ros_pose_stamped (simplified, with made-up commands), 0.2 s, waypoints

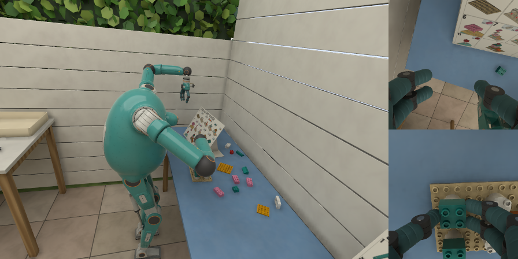R 317 -141 49, 2 1 -100, 5 100 1, 26, tips 0 -23 144, 12 21 146, -12 21 146. L 341 469 330, -1 0 -100, 30 -95 0, 50, tips 0 34 145, 12 -33 146, -12 -33 146. Base. Camera -20 -1117 827, 26 87 -42, 97 -24 9
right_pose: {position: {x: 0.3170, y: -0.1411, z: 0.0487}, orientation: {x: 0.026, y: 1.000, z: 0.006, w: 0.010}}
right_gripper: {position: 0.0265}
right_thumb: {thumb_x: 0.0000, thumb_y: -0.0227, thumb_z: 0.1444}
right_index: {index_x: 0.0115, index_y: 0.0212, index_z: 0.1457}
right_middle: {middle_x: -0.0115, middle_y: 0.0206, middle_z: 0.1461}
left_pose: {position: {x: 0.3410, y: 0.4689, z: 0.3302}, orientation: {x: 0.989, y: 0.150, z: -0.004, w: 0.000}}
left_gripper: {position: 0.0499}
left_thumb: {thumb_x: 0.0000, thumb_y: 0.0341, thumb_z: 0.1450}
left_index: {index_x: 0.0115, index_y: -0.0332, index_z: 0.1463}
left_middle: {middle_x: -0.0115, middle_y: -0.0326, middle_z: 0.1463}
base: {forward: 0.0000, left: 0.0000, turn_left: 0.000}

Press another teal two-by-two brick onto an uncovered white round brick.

right_pose: {position: {x: 0.3170, y: -0.1414, z: 0.0479}, orientation: {x: 0.026, y: 1.000, z: 0.005, w: 0.010}}
right_gripper: {position: 0.0295}
right_thumb: {thumb_x: 0.0000, thumb_y: -0.0247, thumb_z: 0.1444}
right_index: {index_x: 0.0115, index_y: 0.0232, index_z: 0.1457}
right_middle: {middle_x: -0.0115, middle_y: 0.0226, middle_z: 0.1461}
left_pose: {position: {x: 0.3408, y: 0.4688, z: 0.3309}, orientation: {x: 0.989, y: 0.150, z: -0.003, w: 0.000}}
left_gripper: {position: 0.0500}
left_thumb: {thumb_x: 0.0000, thumb_y: 0.0344, thumb_z: 0.1450}
left_index: {index_x: 0.0115, index_y: -0.0335, index_z: 0.1463}
left_middle: {middle_x: -0.0115, middle_y: -0.0329, middle_z: 0.1463}
